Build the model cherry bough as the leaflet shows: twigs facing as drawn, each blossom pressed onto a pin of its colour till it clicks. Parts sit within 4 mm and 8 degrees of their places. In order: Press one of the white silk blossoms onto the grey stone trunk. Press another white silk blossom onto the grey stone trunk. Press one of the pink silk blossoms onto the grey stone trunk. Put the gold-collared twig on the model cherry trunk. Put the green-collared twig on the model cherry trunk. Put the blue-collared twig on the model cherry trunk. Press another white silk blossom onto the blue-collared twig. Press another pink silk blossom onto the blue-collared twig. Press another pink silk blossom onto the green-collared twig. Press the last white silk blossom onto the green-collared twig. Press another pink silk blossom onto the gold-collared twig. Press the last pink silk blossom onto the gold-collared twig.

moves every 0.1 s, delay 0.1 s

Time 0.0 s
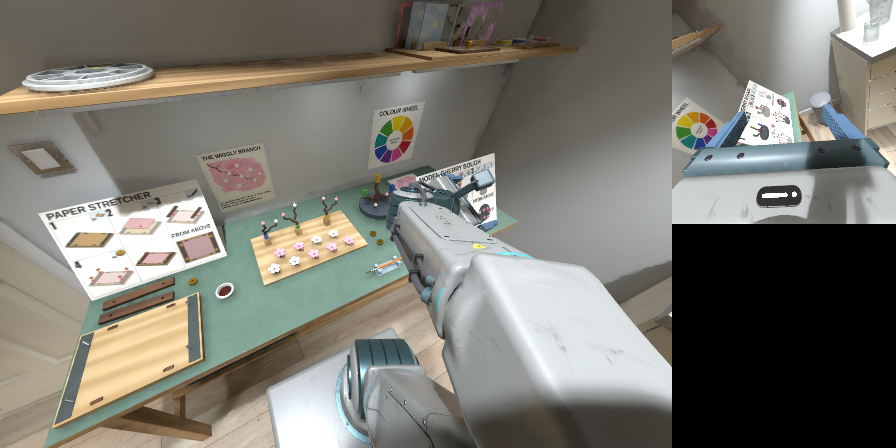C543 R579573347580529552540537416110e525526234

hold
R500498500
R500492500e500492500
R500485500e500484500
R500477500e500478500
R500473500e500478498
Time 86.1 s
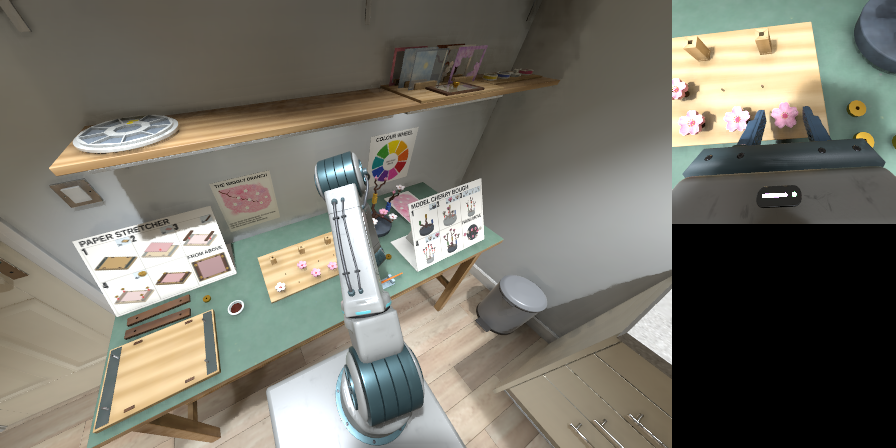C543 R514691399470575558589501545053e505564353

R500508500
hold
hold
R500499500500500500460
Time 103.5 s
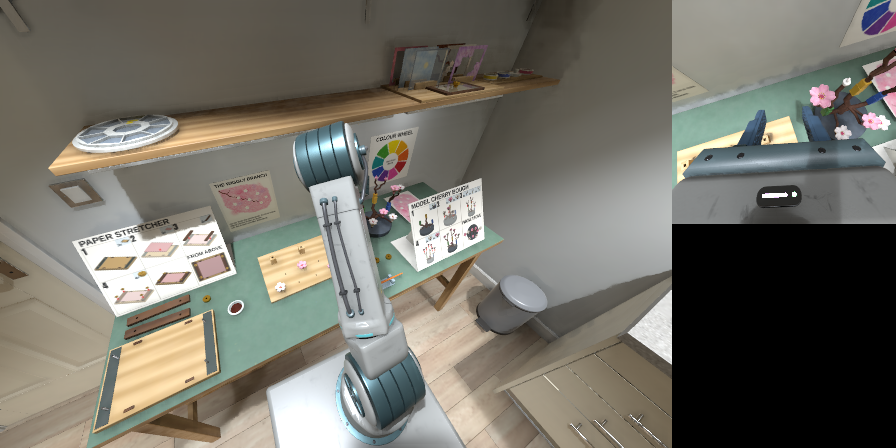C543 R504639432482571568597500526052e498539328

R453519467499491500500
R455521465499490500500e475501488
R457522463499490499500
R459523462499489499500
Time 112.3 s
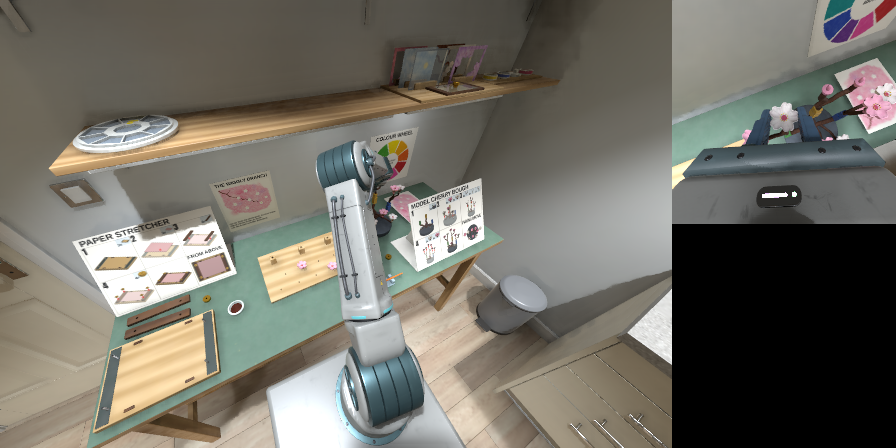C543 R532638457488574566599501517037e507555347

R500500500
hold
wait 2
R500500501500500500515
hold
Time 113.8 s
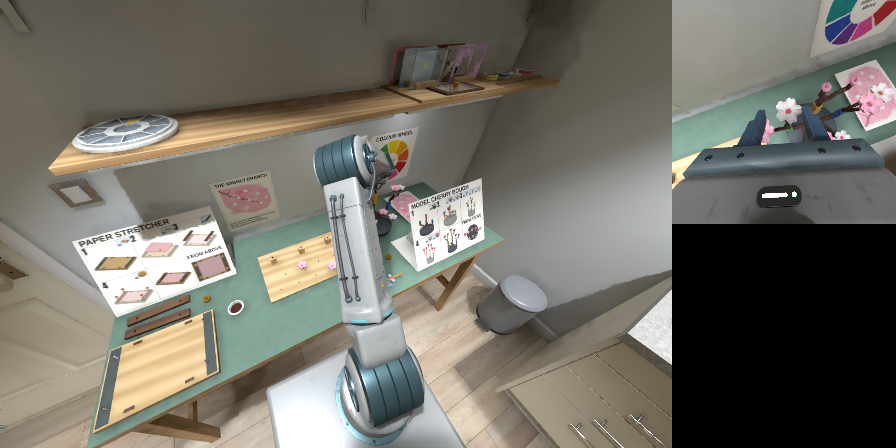C543 R530631450486574565598501520052e506546339

R465510464499493500500
R461516462500492500500
R460521461500490500500
R460523461500489500500
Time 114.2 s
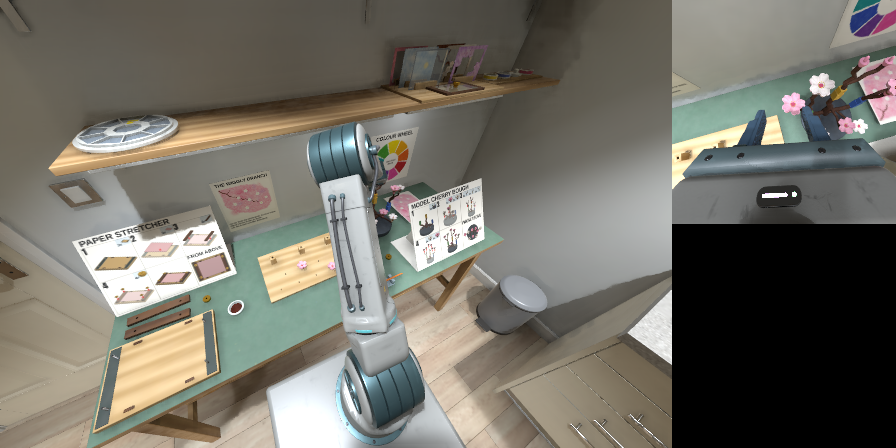C543 R516635435479575563595501530052e505539330

R461526463499489500500e492495490
R462528463499489500500e488499494
R462530464499488500500
R463531464500488500500
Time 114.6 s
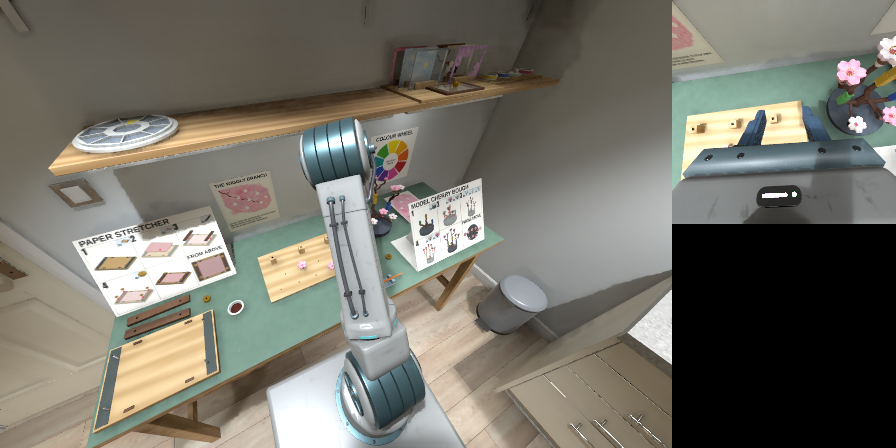C543 R501646420470575559590501544052e501538327

R465533465500489500500
R465534465500489500500
R466536466500489500500
R467537467500490500500
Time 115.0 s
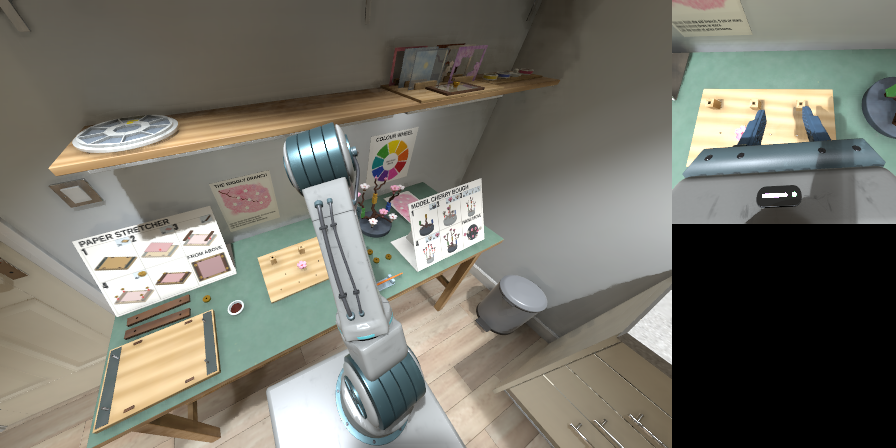C543 R486659406462575554582501557052e493542329

R468538468499491500500
R468538469499491500500
R471539474500493500500
R475538480500494500500
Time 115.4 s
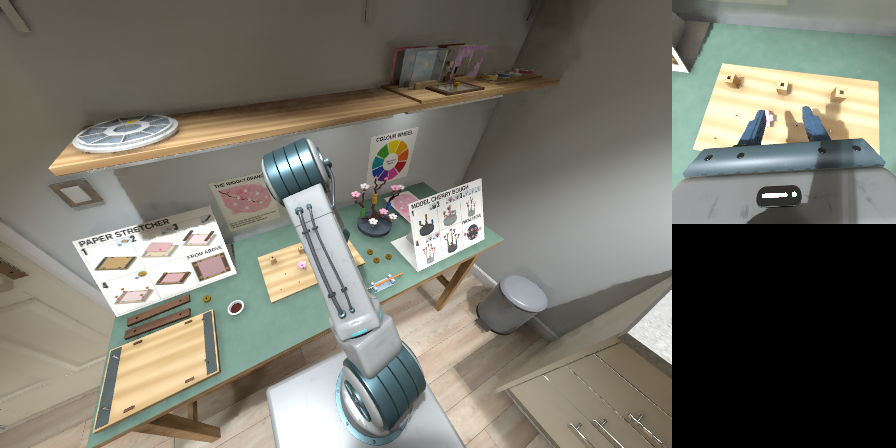C543 R474674393455575548574501568052e482551333

R482533489
R488525497500498500500
R493516501
R497509501
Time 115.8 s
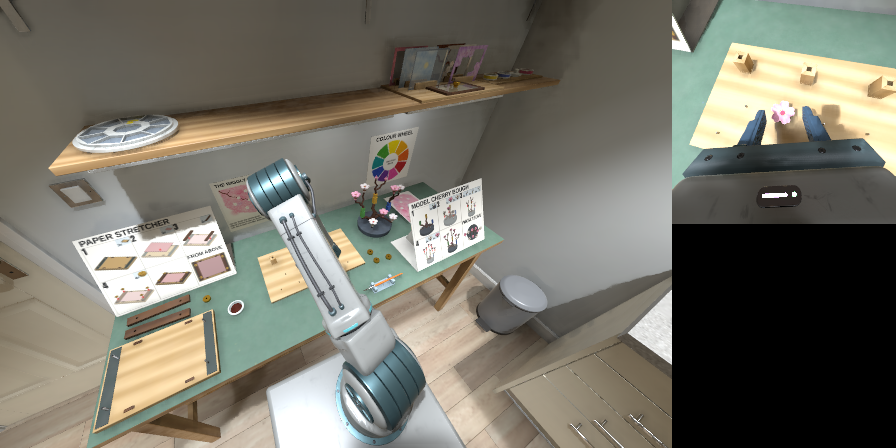C543 R467687389453575546571501571052e475561337

R499504501
hold
R500501501
hold
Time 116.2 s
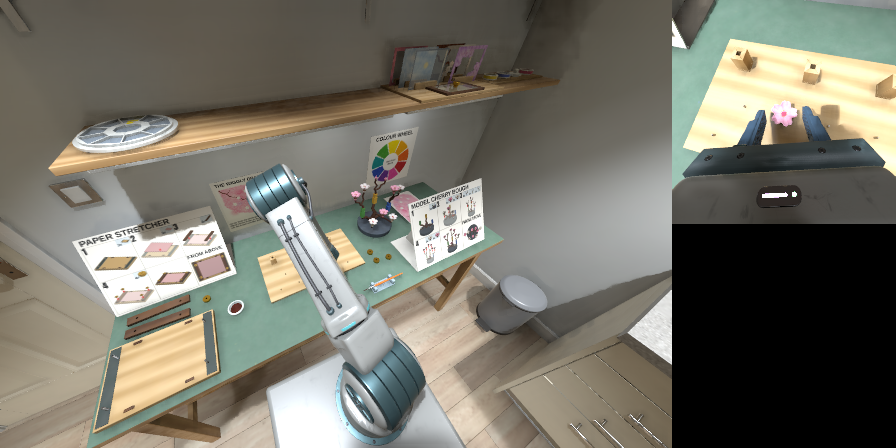C543 R466688389453575546571501571052e474562337

hold
hold
R496505503
R493511506
R493514506
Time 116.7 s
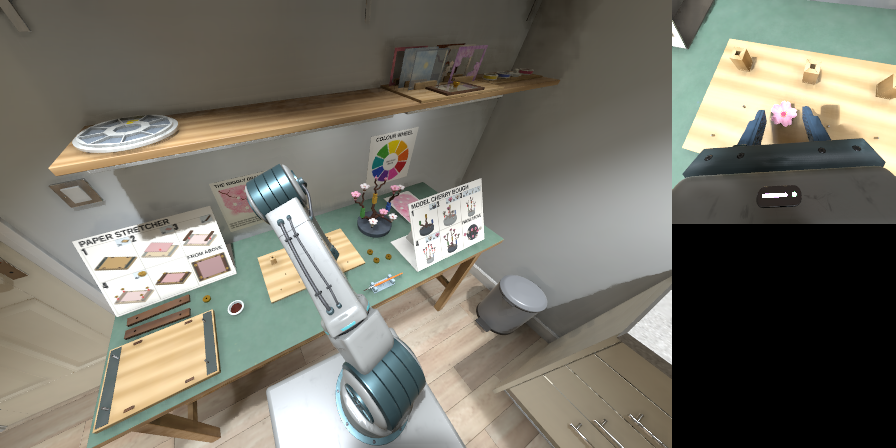C543 R465690390453575546571501571052e473564338

R497513503
hold
R500503500
R500500500
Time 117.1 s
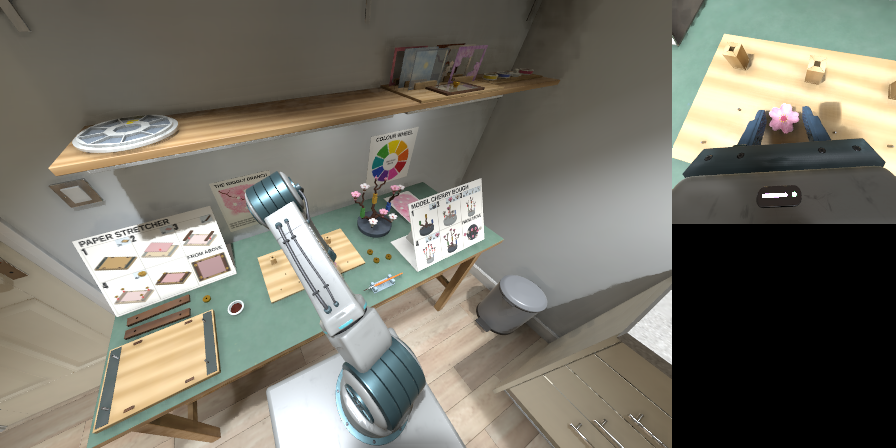C543 R464694391453575546571501571052e472568340

R500500500500501500460
R500500500500501500460
R500500500500500500460
R500500499500500500490
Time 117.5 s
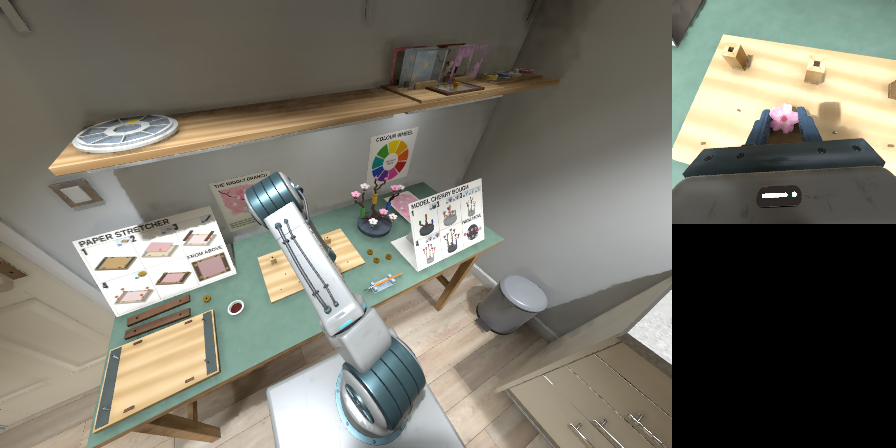C543 R464694391454575546571501570037e472568340

R501500500500500500490
R500500500500500500490
hold
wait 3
R500491500
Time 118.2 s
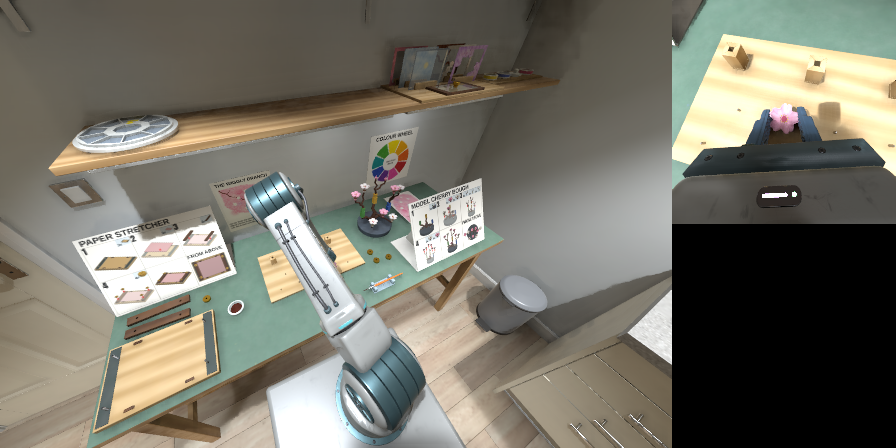C543 R464694391454575546571501570037e471568340

R502481501
R508468504500501500500
R516462509500503500500
R528460517500505500500
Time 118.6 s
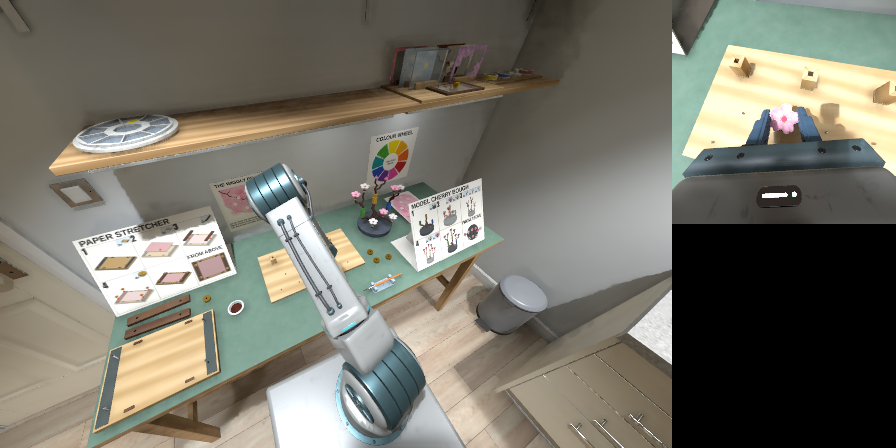C543 R467683393454575547572500569037e477558336

R537463522500506500500
R544467526500506500500
R546469528500507500500
R547470528500507500500
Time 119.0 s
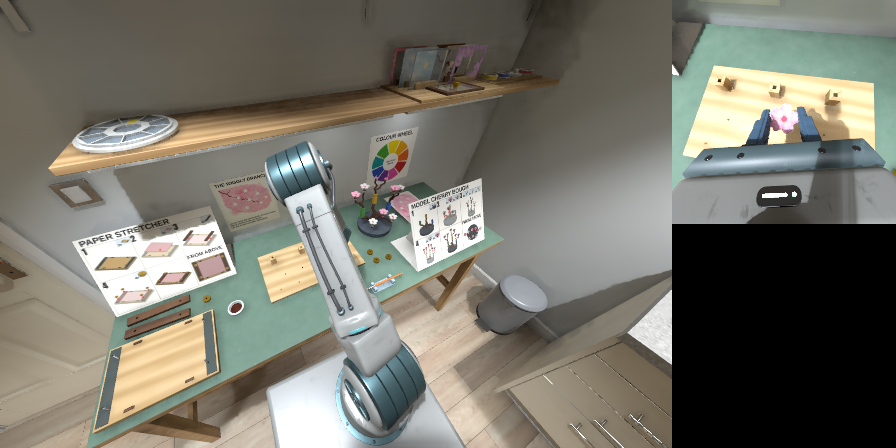C543 R483669403459575551578501562037e490548334

R546470528500508500500
R546471528500509500500
R546470529500509500500
R546471529500509500500
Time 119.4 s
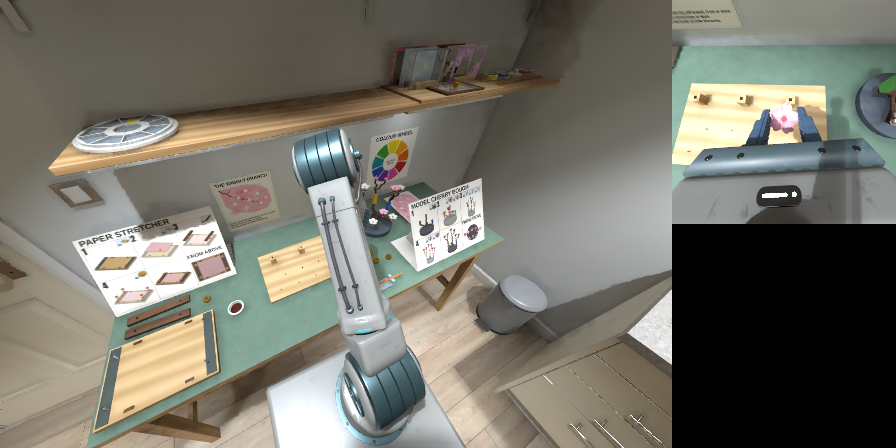C543 R502657415465575556585501553037e501543334

R546470529500509500500
R546471529500509500500
R546471530500509500500
R545472531500509500500
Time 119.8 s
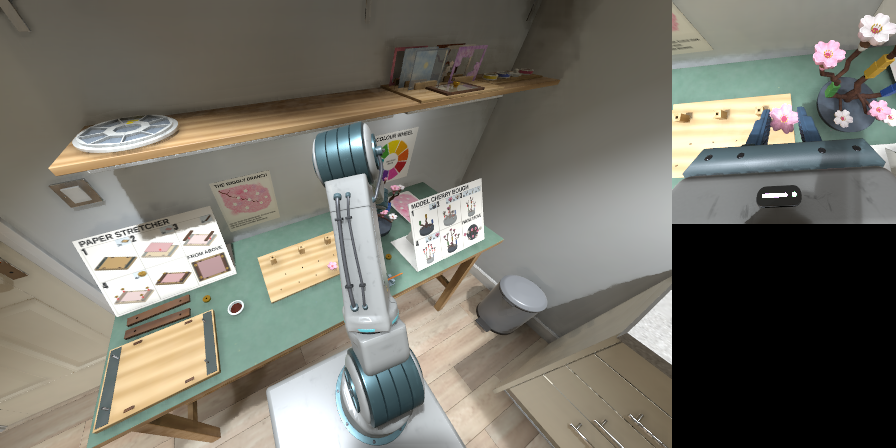C543 R520645427472575559591501542037e509541334

R544472533501509500500
R543472534501509500500
R543473534500509500500e506513515
R542474536500508500500
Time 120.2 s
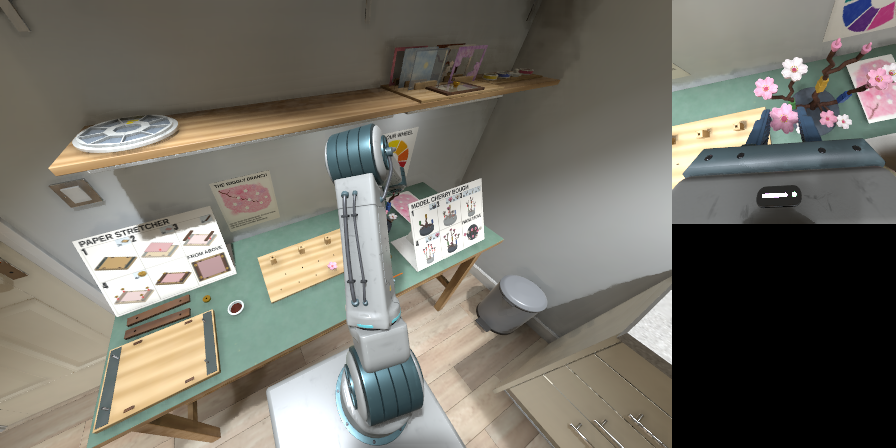C543 R538634440479575563595501531037e513544339

R541475538500508500500
R538477542501507500500
R534480544501506499500
R525487544501505499500
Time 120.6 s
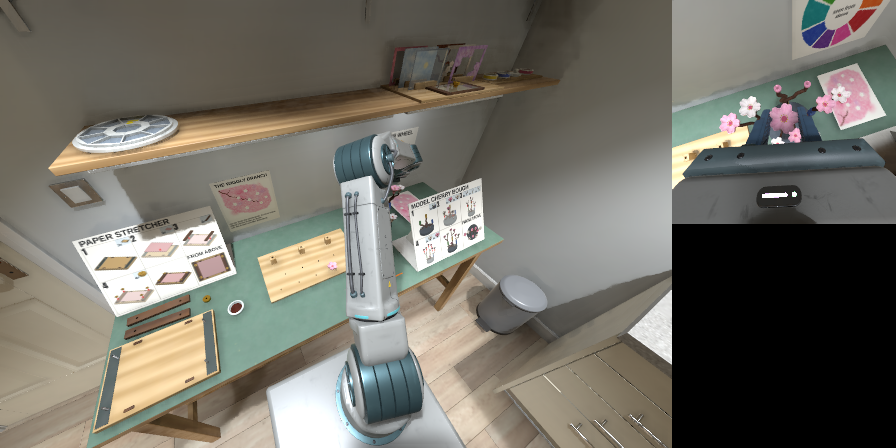C543 R553625457485575564598501521037e518554348

R516495540501504500500
R507505531501503500500
R502511522
R499511513
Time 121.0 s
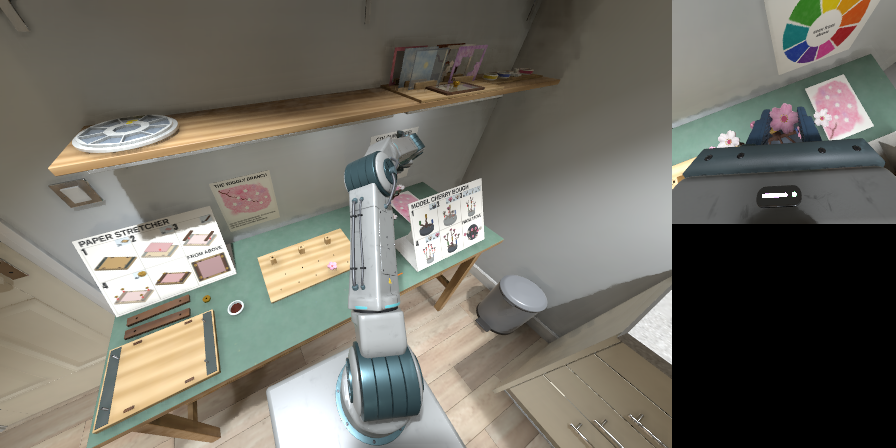C543 R557626470488575565598501517037e522566356

R499508506
R500504502
R500502501
hold
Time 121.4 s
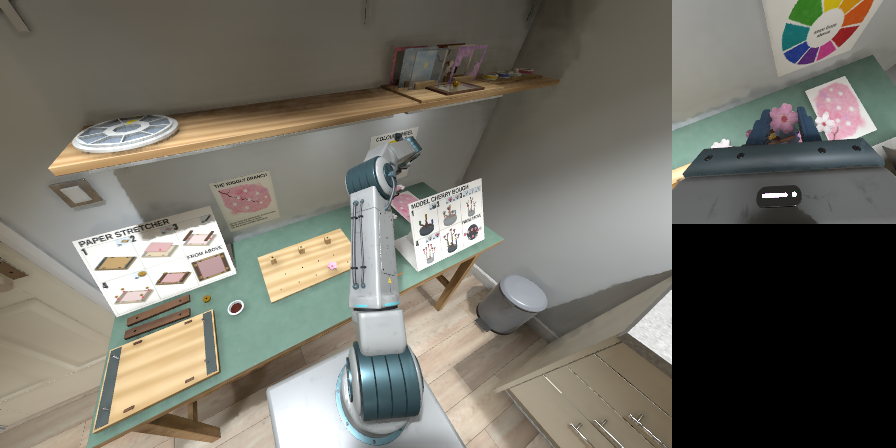C543 R557628472488575565598501517037e523568357

hold
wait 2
R500502500
R500504500
R500506500
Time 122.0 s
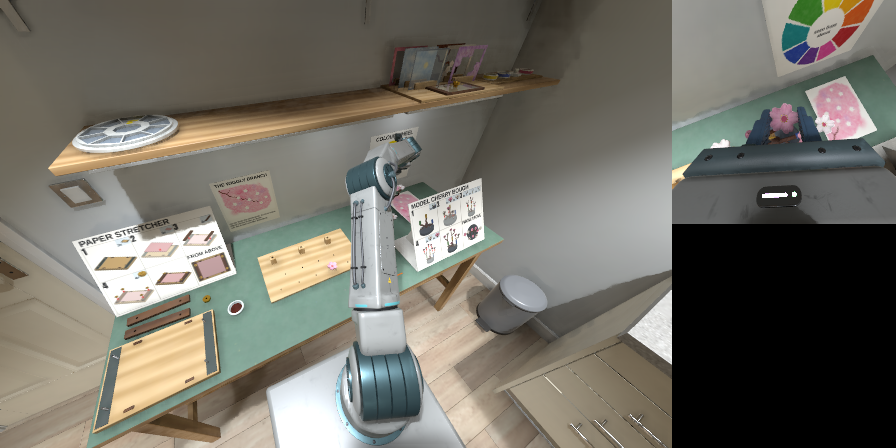C543 R557629472488575565598501517037e523569358

R500506500
R500505500
R500505500
R500505500
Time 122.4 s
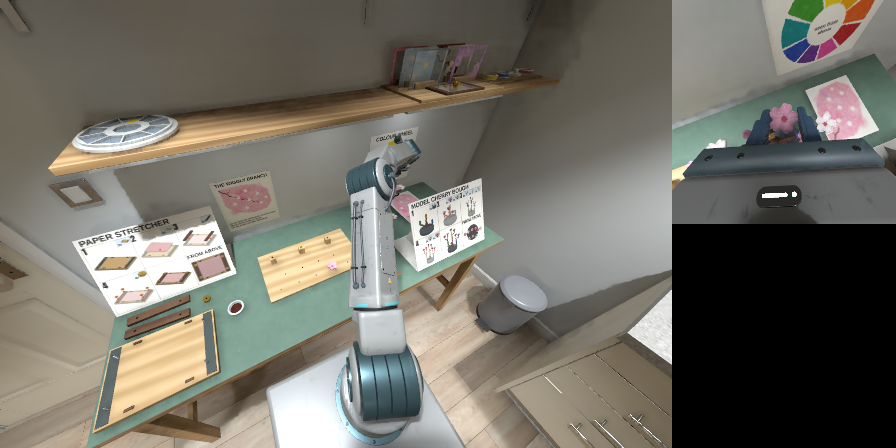C543 R557631472488575565598501517037e523569358

R500505500
R500505500
R500505500
hold
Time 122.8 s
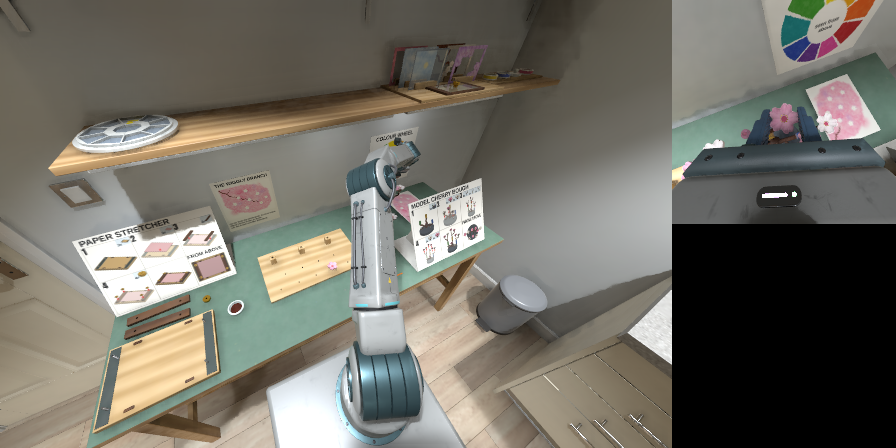C543 R557632472488575566599501517037e523570358

R500504500499500500500
hold
hold
R500500500500500500500
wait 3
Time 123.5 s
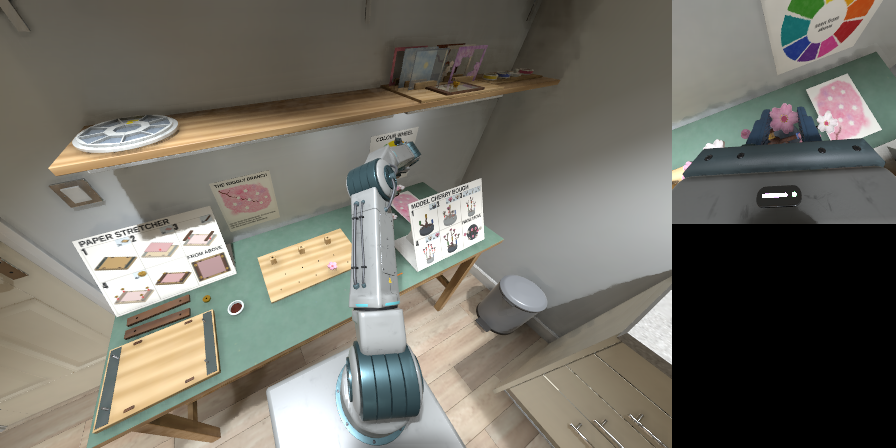C543 R557632472487575565599502517037e524570358

R500500500500500500515
hold
hold
hold
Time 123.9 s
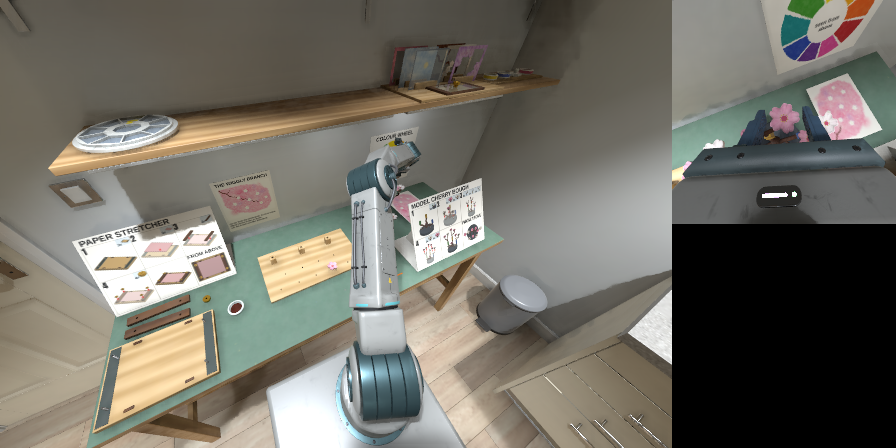C543 R557632472487575565599502517052e524570358

hold
R501497494
R501493486500499500500
R501489475
R500488467500498500500
R494496461500498500500
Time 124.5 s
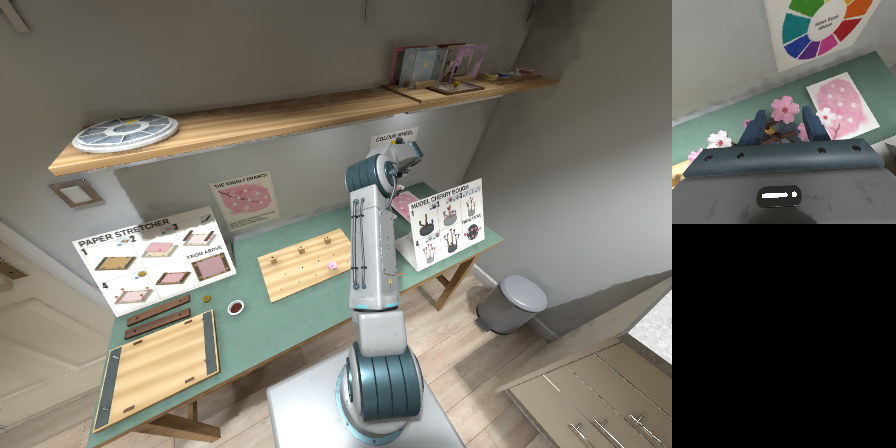C543 R558630465487575565598502518052e521561353

R485507457500497500500
R476518454500496500500
R471524454500496500500
R468527455501495500500
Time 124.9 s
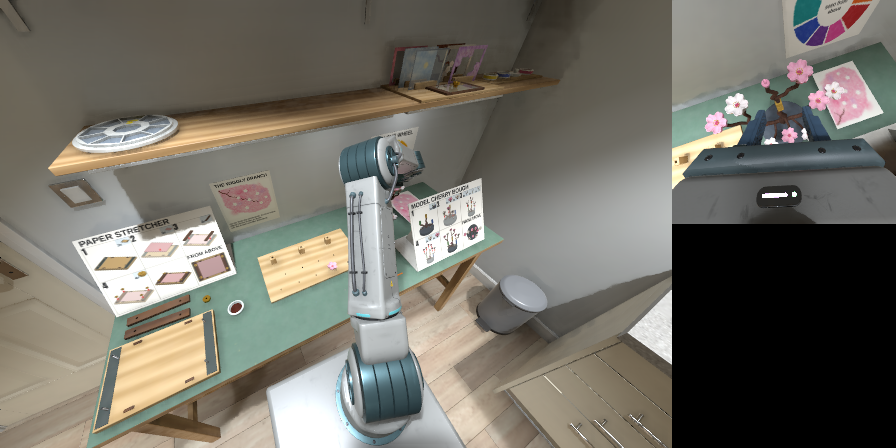C543 R551633448484574565597501522052e517548343

R466529457501495501500
R467530458501495501500
R466531459500494500500e489492491
R465531459500494500500e486496494
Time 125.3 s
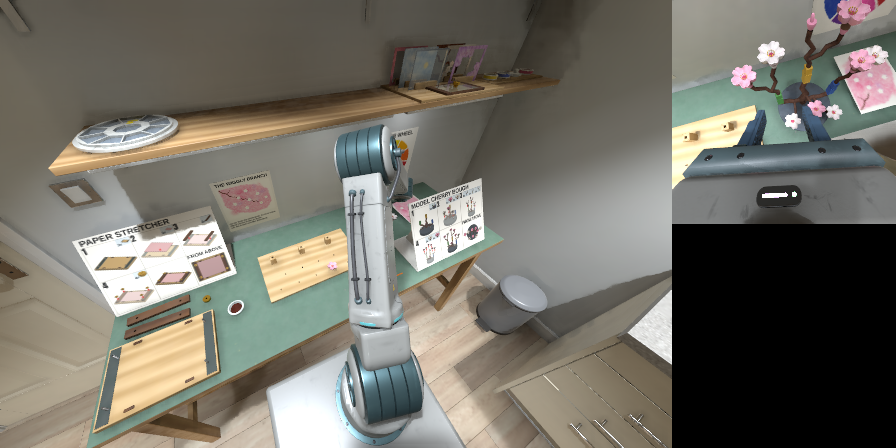C543 R538645430480573566596501528052e514542337

R465531460501494500500e485500497
R466532460501495501500e484503500
R465532461501495501500
R464532461501495500500
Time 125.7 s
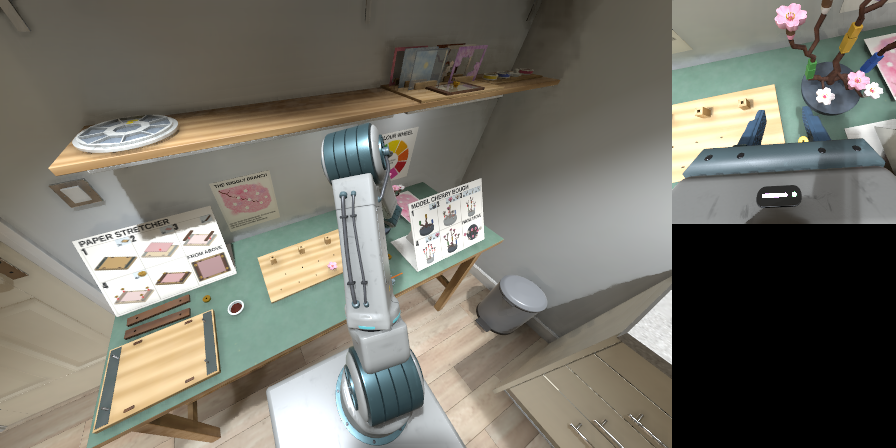C543 R524658414475572565594501535052e508543336

R464532462501495500500
R465533462500495500500
R465534463500495501500
R467535466501496501500
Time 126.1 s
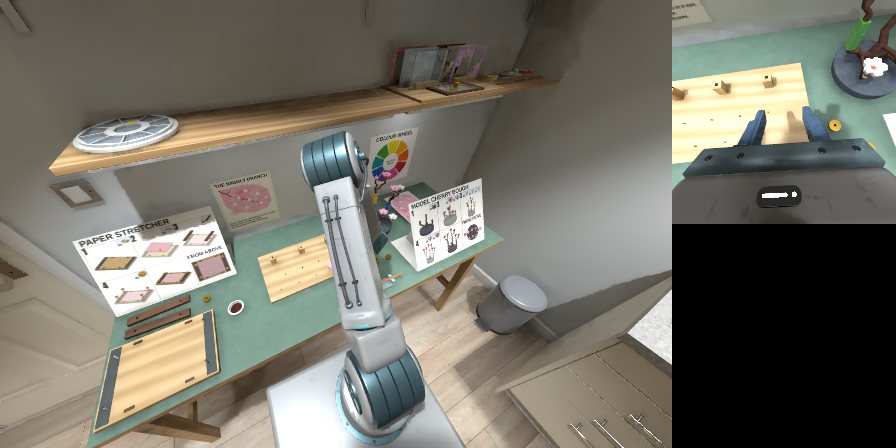C543 R510671398470571563591501542052e497550340

R470535471501497500500
R477532482
R484526492500499500500e476528510
R492518499e480523506
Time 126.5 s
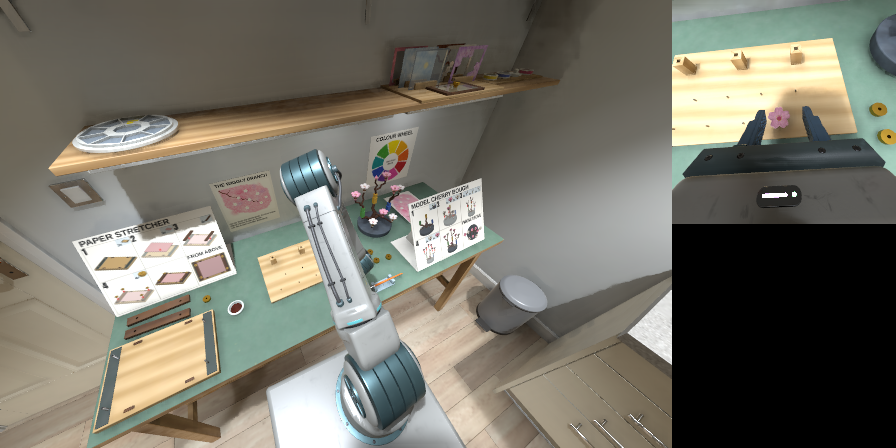C543 R500684388468571563589500545052e487562345

R496511501e483517502
R499506501
R500503501
hold
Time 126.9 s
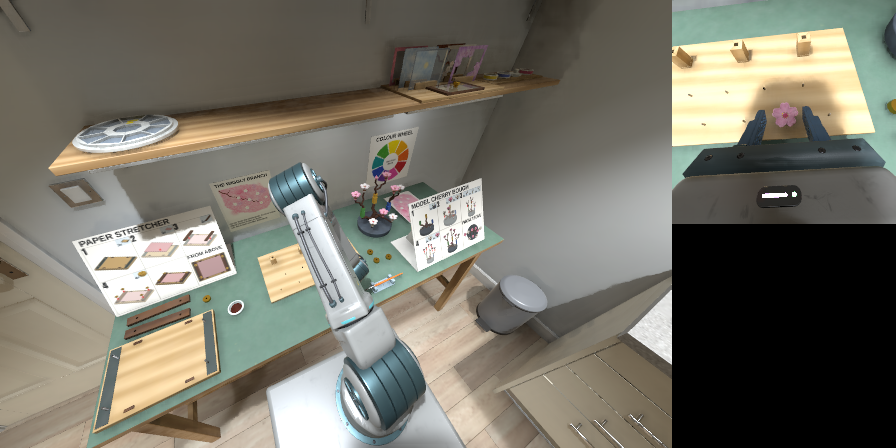C543 R498688388468571563589500545052e482566346

hold
hold
R498505505
R496510509
R496513508
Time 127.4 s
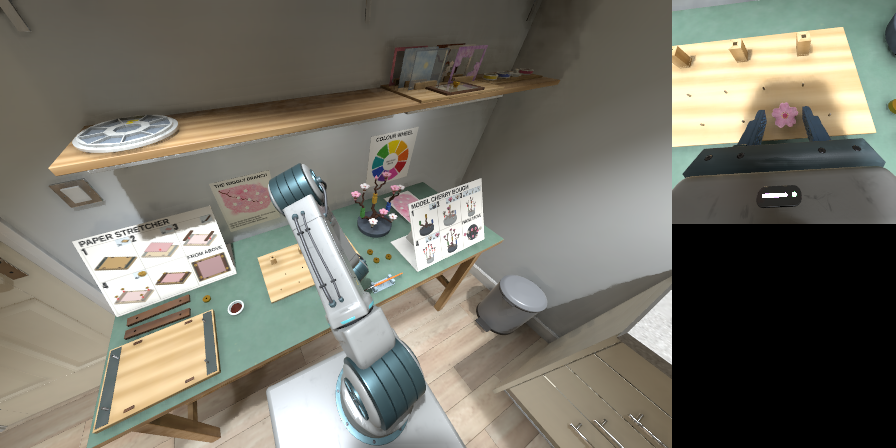C543 R497690389468571563589500545052e481568347

R499512503
R500508501
hold
R500500500
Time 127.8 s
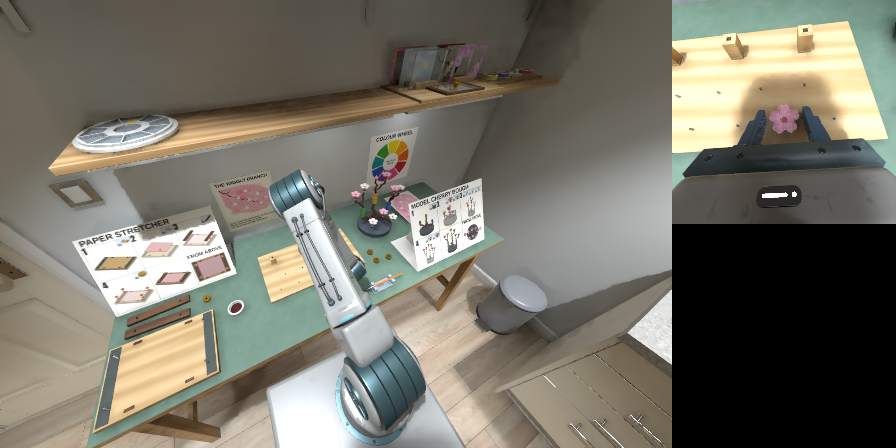C543 R497694391468571563589500545052e481572348

R500499499500500500460
R500500500500500500460
R500500500500500500460
R500500500500500500490
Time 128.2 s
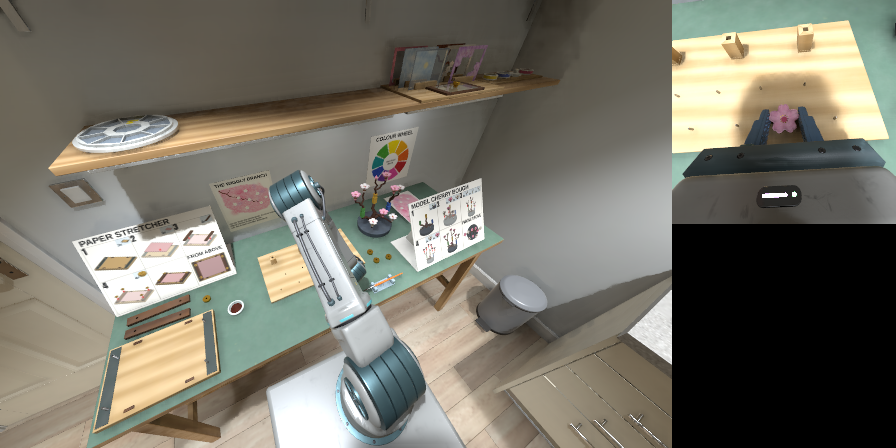C543 R497694391468571563589500545039e481572348

R500500500500500500490
R500500500500500500490
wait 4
R500491500
R501480501
R505466504500502500500
R511458510500504500500
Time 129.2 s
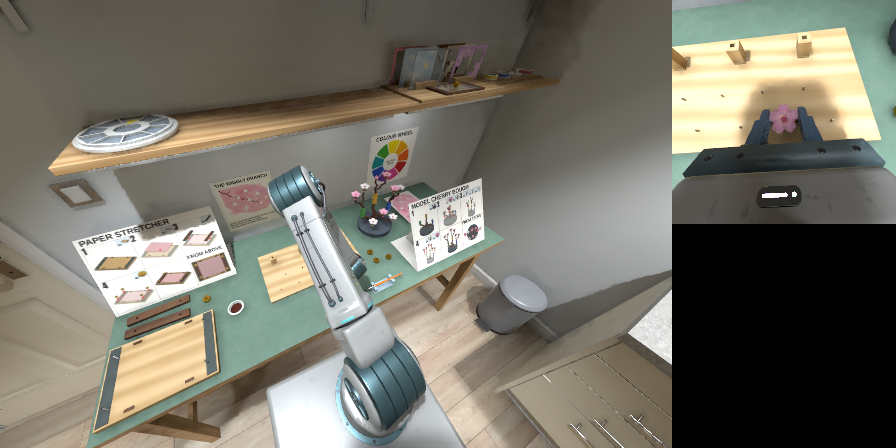C543 R497687391468571563590500544039e482564344

R519455519500506500500
R527455527500508500500
R532457533500510500500
R533458534500511500500
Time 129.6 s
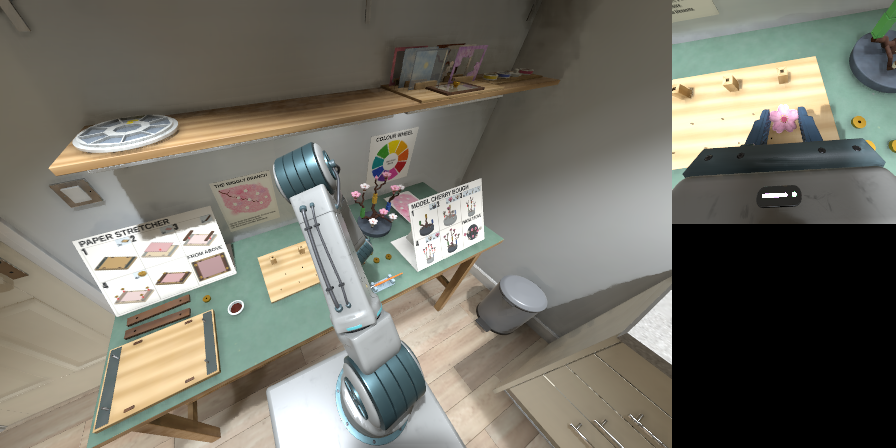C543 R507669401475571566594501535039e492549336

R533459536500511500500
R532460537500512500500
R531461539500512500500
R530462539500512500500
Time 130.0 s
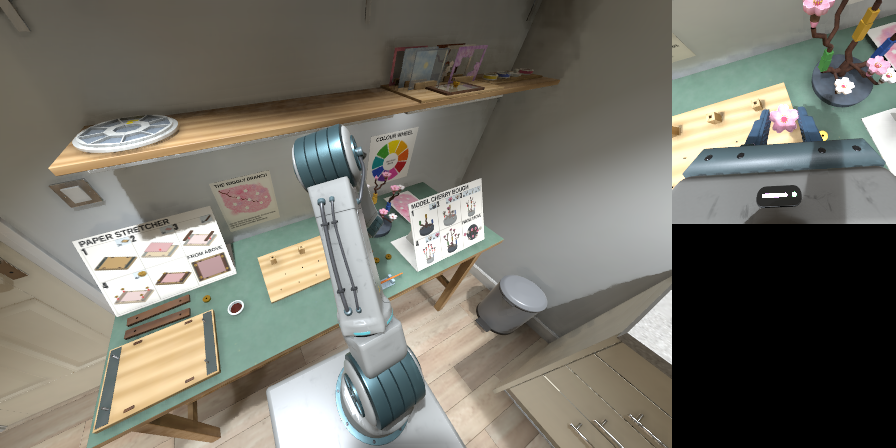C543 R519653416486571569598501519039e502540331

R530462540500512500500
R529464541500512500500e527493498
R526468539501511500500e528496501
R523471536501510500500e526499503
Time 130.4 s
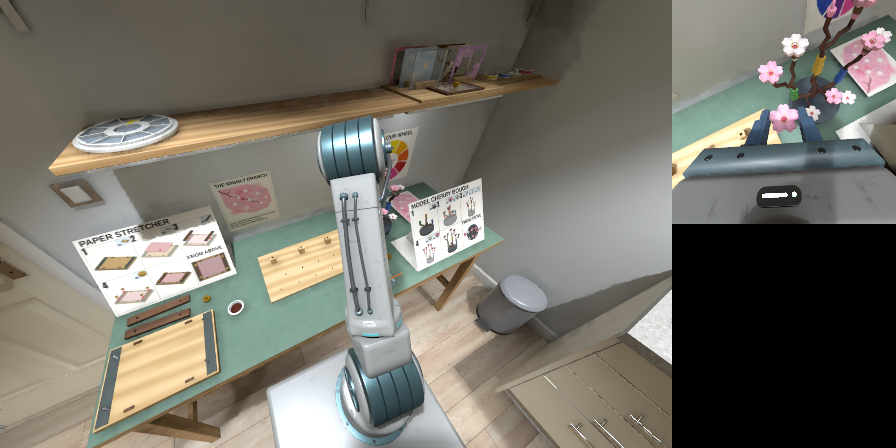C543 R531638433497571571600501503039e512537330

R521472535500509500500e510504508
R521472538500508500500e488512514
R520474540500508500500e474520520
R519476541500507500500
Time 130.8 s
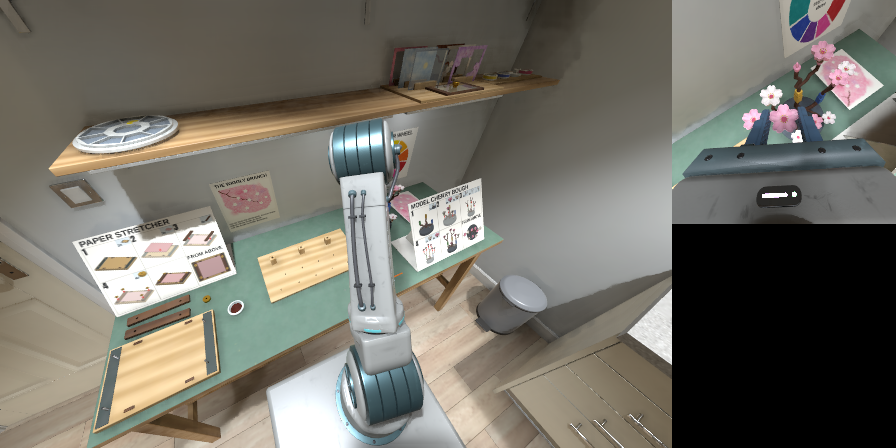C543 R539627448505571571600501492039e511541335

R518478542500507500500
R515487536
R508496529501503500500
R506501518
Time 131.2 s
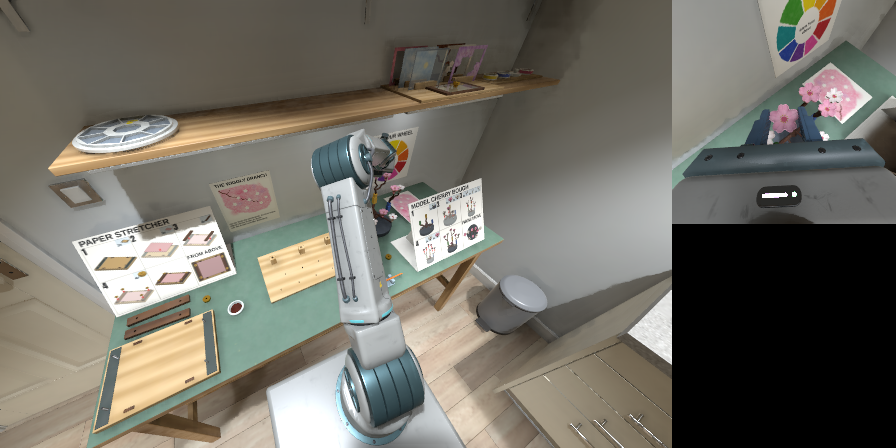C543 R545622462509571570599501485039e506553345

R502502510
R501501505
R500501502
hold
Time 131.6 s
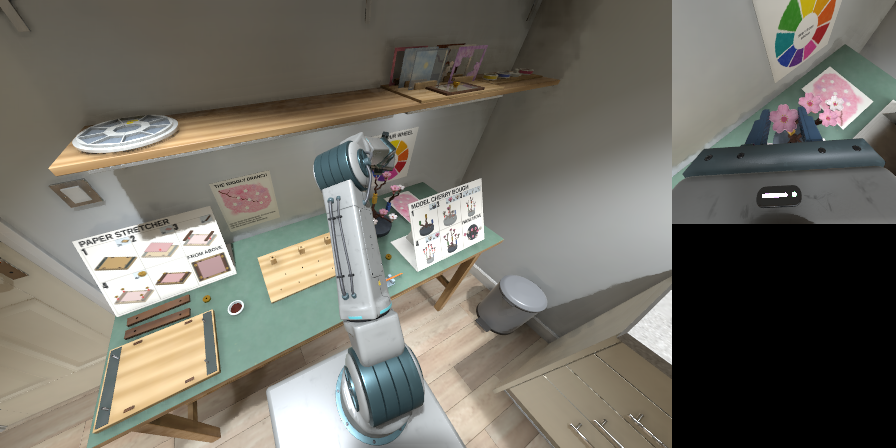C543 R545622466510570571599502485039e506555347

R500500500
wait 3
R500501500
R500502500
R501503500
R501504500
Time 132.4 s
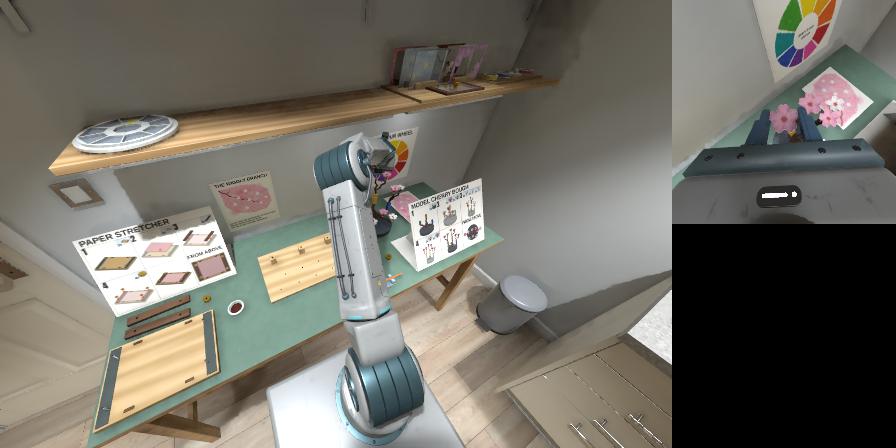C543 R545623466510570571599502485039e506555347

R500505500
R500505500
R500505500
R500505500
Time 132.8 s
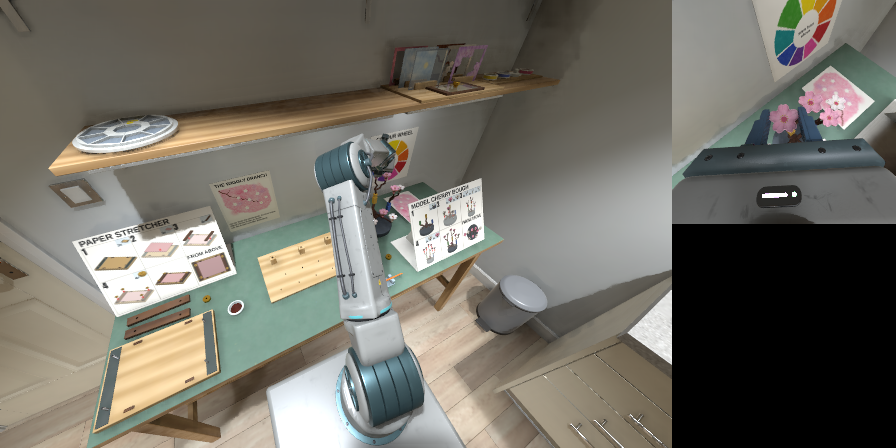C543 R546625466510570571599502485039e507556348

R500505500
R500504500
R500503500
hold
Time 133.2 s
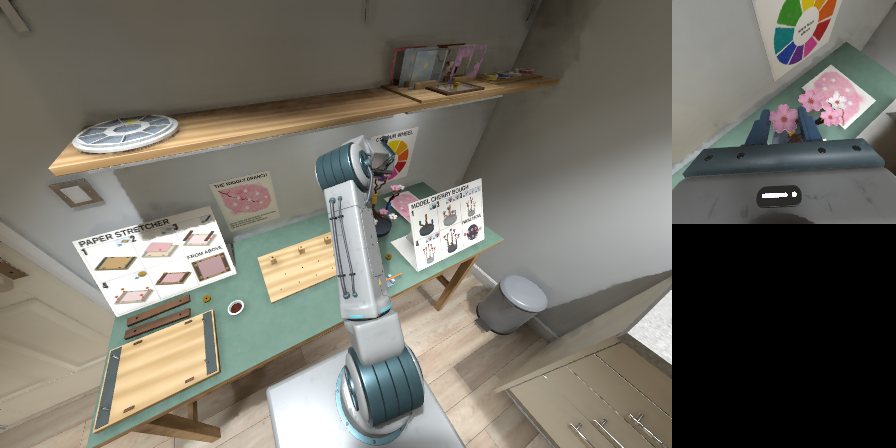C543 R546626466510570571599502485039e507556348

hold
R499502500499500500514
hold
hold
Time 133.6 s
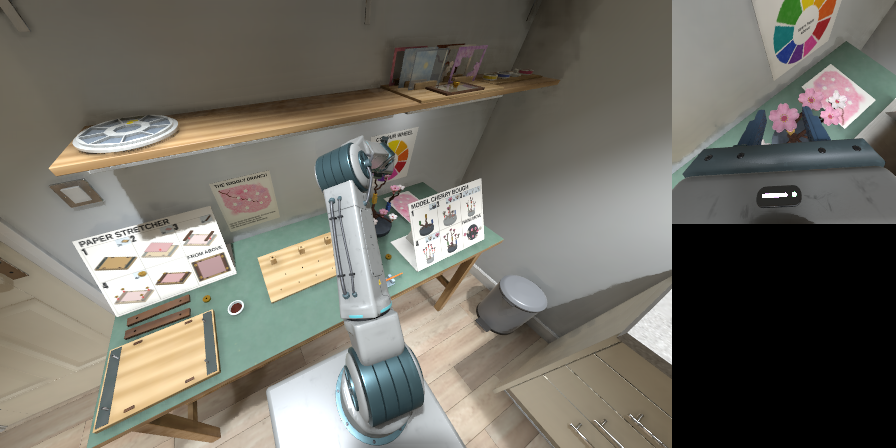C543 R545627466510571570599501485053e507557348

R501500500
R500498496
R499494490
R496487479
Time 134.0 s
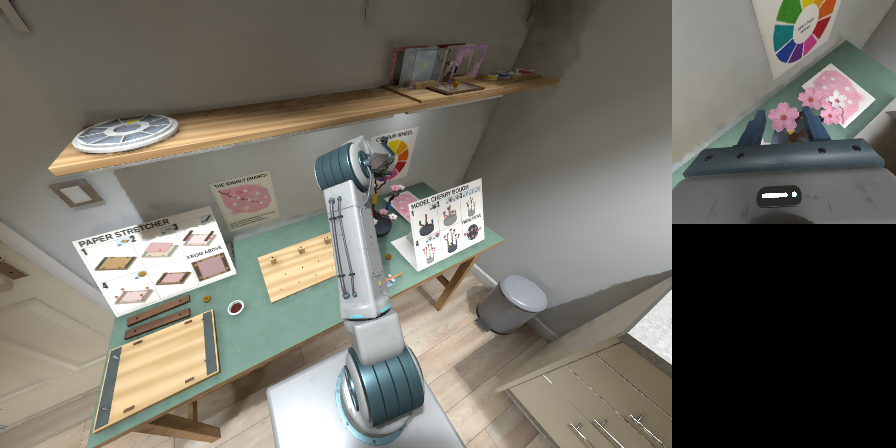C543 R545626464510571570599501485053e506555347

R495482467
R494482457
R493484450
R492487449500499500500
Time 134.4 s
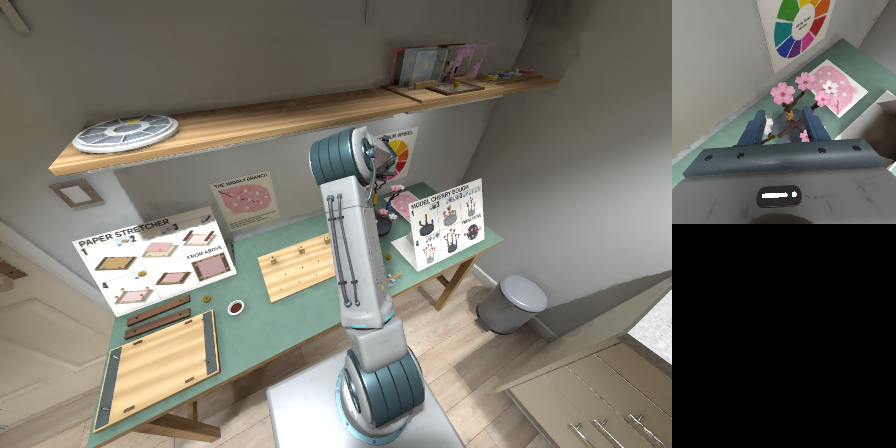C543 R543619448510570570599501485053e506541334

R493488452
R494491460
R496494471
R497497482
